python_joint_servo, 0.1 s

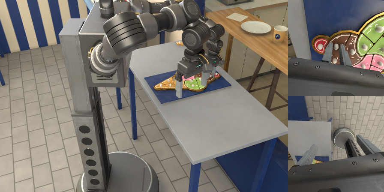R joints 157 45 -136 117 -80 41 -163, 410 -380 1285, 0 0 -100, -77 -64 0, 110. L joints 86 30 -117 71 -61 6 -118, 591 323 884, 0 0 -100, -95 -31 0, 20. Torso joints 829. Base. Camera 317 -1295 1945, -7 79 -61, 100 7 -3
right.servo_j([2.741, 0.792, -2.375, 2.044, -1.388, 0.714, -2.839])
right.gripper.move(0.110)
left.servo_j([1.505, 0.525, -2.045, 1.246, -1.073, 0.100, -2.061])
left.gripper.move(0.020)
torso.move(0.829)
base.move(0.000, 0.000, 0.000)

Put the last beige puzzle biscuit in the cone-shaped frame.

left.servo_j([1.511, 0.530, -2.043, 1.258, -1.078, 0.098, -2.056])
base.move(0.000, 0.000, -0.001)
